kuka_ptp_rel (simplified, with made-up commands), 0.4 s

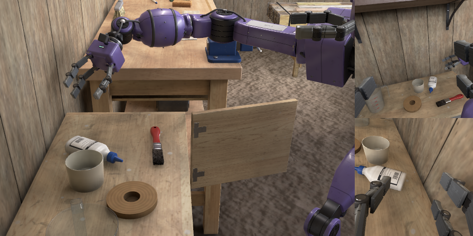R joints 16 96 20 54 -34 55 -68, 654 -682 942, 83 28 -49, 34 -94 3, 81. L joints 108 54 -22 128 59 -61 -134, 557 -104 1238, 54 -84 -7, -83 -55 10, 128. Torso joints 260. Camera 1225 250 1423, -63 -61 -48, -70 72 0

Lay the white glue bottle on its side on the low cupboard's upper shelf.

R: PTP_REL {A1 14.61, A2 2.93, A3 -14.97, A4 0.68, A5 -4.97, A6 3.52, A7 -7.08}
